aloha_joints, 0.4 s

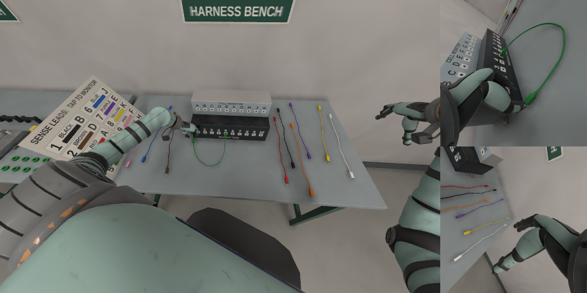R joints 45 24 5 105 69 -130 22, 549 -277 312, 21 -34 -92, 85 52 1, 81, tips 13 -10 103, 18 89 104, 3 90 105. L joints 7 53 -10 92 92 -65 -36, 440 386 48, 16 12 -98, -60 80 0, 15, tips 13 -20 105, 13 -58 106, 5 -37 62. Torso joints 358. Base. Head 26 53. Camera 74 34 629, 52 27 -81, 45 -90 -1
[0.130, 0.924, -0.172, 1.612, 1.601, -1.139, -0.627, 0.19, 0.013, -0.020, 0.105, 0.013, -0.058, 0.106, 0.005, -0.037, 0.062, 0.785, 0.417, 0.081, 1.829, 1.207, -2.275, 0.381, 1.00, 0.013, -0.010, 0.103, 0.018, 0.089, 0.104, 0.003, 0.090, 0.105, 0.358, 0.000, 0.000, 0.000, 0.462, 0.922]

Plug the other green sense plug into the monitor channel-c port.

[0.124, 0.871, -0.190, 1.553, 1.549, -1.086, -0.667, 0.19, 0.013, -0.019, 0.104, 0.013, -0.058, 0.106, 0.005, -0.037, 0.062, 0.785, 0.417, 0.081, 1.829, 1.207, -2.275, 0.381, 1.00, 0.013, -0.010, 0.103, 0.018, 0.089, 0.104, 0.003, 0.090, 0.105, 0.358, 0.000, 0.000, 0.000, 0.461, 0.922]
